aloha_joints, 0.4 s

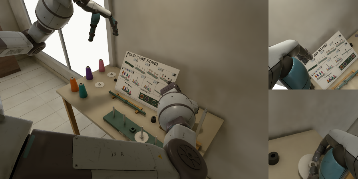R joints 76 26 -78 73 24 -73 104, 876 -129 62, 15 14 -98, 72 -69 1, 5, tips 24 39 133, 27 74 135, 9 54 85. L joints 67 51 -22 129 56 -109 45, 598 271 480, 0 0 -100, -100 0 0, 119, tips 21 14 152, 30 -130 154, 6 -130 154. Torso joints 520. Base. Camera 204 -492 789, 49 62 -61, 79 -61 1
[1.162, 0.887, -0.391, 2.247, 0.974, -1.896, 0.791, 1.00, 0.021, 0.014, 0.152, 0.030, -0.130, 0.154, 0.006, -0.130, 0.154, 1.324, 0.450, -1.363, 1.280, 0.419, -1.279, 1.819, 0.04, 0.024, 0.039, 0.133, 0.027, 0.074, 0.135, 0.009, 0.054, 0.085, 0.520, 0.000, 0.000, 0.000]

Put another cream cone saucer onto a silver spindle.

[1.162, 0.887, -0.393, 2.248, 0.972, -1.897, 0.792, 1.00, 0.021, 0.014, 0.152, 0.030, -0.130, 0.154, 0.006, -0.130, 0.154, 1.305, 0.592, -1.379, 1.639, 0.430, -1.380, 1.807, 0.00, 0.024, 0.043, 0.132, 0.028, 0.070, 0.133, 0.009, 0.055, 0.083, 0.521, 0.000, 0.000, 0.000]
